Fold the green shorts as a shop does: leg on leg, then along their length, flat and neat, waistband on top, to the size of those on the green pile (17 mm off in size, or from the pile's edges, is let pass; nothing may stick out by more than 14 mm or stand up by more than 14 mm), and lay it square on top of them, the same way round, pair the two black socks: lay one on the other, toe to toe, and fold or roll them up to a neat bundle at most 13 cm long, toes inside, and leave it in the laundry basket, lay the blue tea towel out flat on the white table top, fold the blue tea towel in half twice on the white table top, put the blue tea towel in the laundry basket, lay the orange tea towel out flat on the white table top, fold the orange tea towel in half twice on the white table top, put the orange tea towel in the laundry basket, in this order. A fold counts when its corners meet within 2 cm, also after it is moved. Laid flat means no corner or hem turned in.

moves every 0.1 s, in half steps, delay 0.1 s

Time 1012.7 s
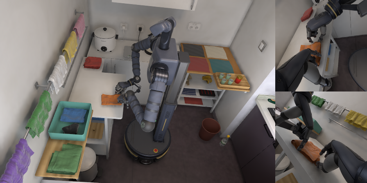C547 R480837558444577468434436462013t514527624i515566625m506544574r490540566l479539560e517776653 L496838528507599490561488422063t515506624i521400625m507457574r490460566l479460559e537782439

Rt498489502
R496510501
R494510500
R492510500t499488501
R490510499
R488510499t500488501
R488510499
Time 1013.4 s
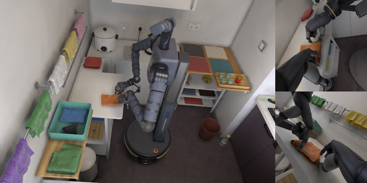C547 R479837557444576468434436462013t514527625i515566625m506544574r490540566l479539560e517776652 L496838528507599490561488422063t515506624i521400625m507457574r490460566l479460559e537782439

R488508497
R490508497
hold
R496510501t501489501
R496510501
hold
Rt501490501
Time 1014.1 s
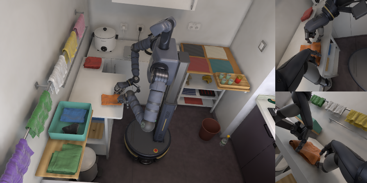C547 R477837557444577468434436462013t514527624i515566625m506544574r490540566l479539560e516776652 L496838528507599490561488422063t515506624i521400625m507457574r490460566l479460559e537782439

R498508501
R498506501
R499502502
R501496502t501491502
R503492503
R503488503t500494501
R503488503t500497500
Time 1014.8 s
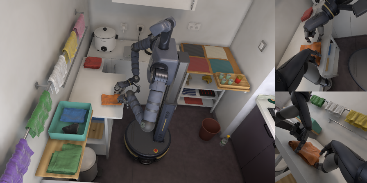C547 R478835557444577468434436462019t516521626i515566625m506544574r490540566l479539560e516776653 L496838528507599490561488422063t515506624i521400626m507457574r490460566l479460559e537782439

R502486501t500503500
R504486499t500507499
R507488498t500507499
R509490496t499505499
R512490495
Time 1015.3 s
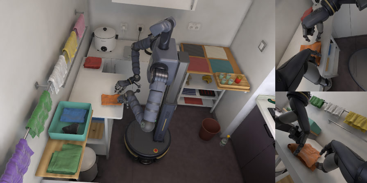C547 R479832557444577468434436462015t516525625i515566625m506544574r490540566l479539560e517775654 L496838528507599490561488422063t515506624i521400626m507457574r490460566l479460559e537782439

R512492493e497500497
R512496493
R510498492
R510500492
R508500492
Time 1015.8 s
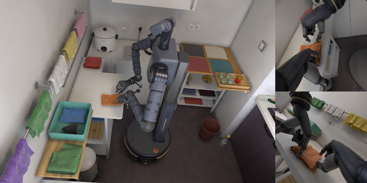C547 R482830555444577468434436462013t515527624i515566625m506544574r490540566l479539560e517775653 L496838528507599490561488422063t515506624i521400626m507457574r490460566l479460559e537782439

R508500494
hold
R501500498
hold
hold
R500500500
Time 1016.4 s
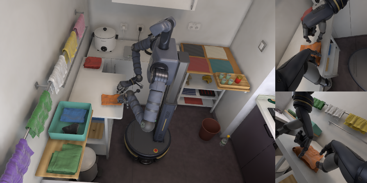C547 R484830554444577468434436462013t515527624i515566625m506544574r490540566l479539560e517776652 L496838528507599490561488422063t515506624i521400626m507457574r490460566l479460559e537782439

R499500502500498500500
R501500504500494500500
R500500506499488502500
R500502508498484501500
R497502512498480501500
R496500513498478501500
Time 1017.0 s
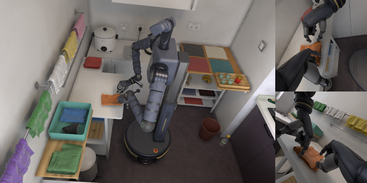C547 R484831555446576464437435457013t515527624i515566625m506544574r490540566l479539560e517774655 L496838528507599490561488422063t515506624i521400626m507457574r490460566l479460559e537782439

R496500513498478501500e488468520
R496502513498478501500e487468517
R496502513498480501500
R496504515499484502500
R493508517500490500500
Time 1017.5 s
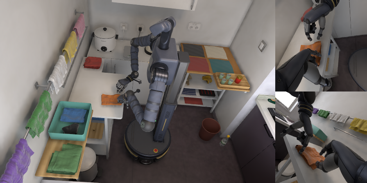C547 R483831558453574452448433447013t515527624i515566625m506544574r490540566l479539560e514766660 L496838528507599490561488422063t515506624i521400626m507457574r490460566l479460559e537782439

R491516518
R492522514
R494522507
R496520499
R499516498
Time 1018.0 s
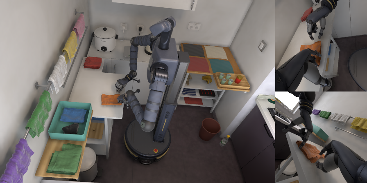C547 R481835562455574450450433445013t515527624i515566625m506544574r490540566l479539560e514765661 L496838528507599490561488422063t515506624i521400626m507457574r490460566l479460559e537782439

R501510498
hold
R498502499
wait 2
R499500498
R499502496
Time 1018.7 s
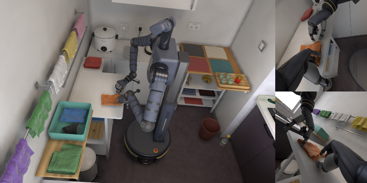C547 R481837562455574450450433445012t515528624i515566625m506544574r490540566l479539560e514766660 L496838528507599490561488422063t515506624i521400626m507457574r490460566l479460559e537782439

R500502492t501498500
R500502492
R501500490t501497501
R499500489
R501502490t500497501
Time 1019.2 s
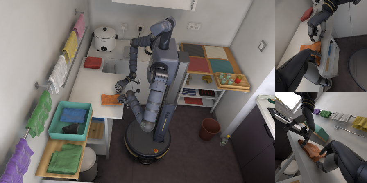C547 R481837560455574450450433445012t515528624i515566625m506544574r490540566l479539560e514767659 L496838528507599490561488422063t515506624i521400626m507457574r490460566l479460559e537782439

R500502492
R500500494
R500500494t501496501
R500496494
R499494496
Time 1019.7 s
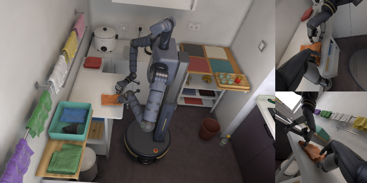C547 R481837558455574450450433445012t514528624i515566625m506544574r490540566l479539560e514768658 L496838528507599490561488422063t515506624i521400626m507457574r490460566l479460559e537782439

R499492496
R499492498t500500499e492494500
R501492498t500502499
R501492498
R500492500
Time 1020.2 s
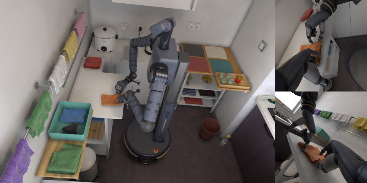C547 R481835557455574450450433445014t515526624i515566625m506544574r490540566l479539560e512767658 L496838528507599490561488422063t515506624i521400626m507457574r490460566l479460559e537782439

hold
R500498500
hold
hold
R499500498
R499498496
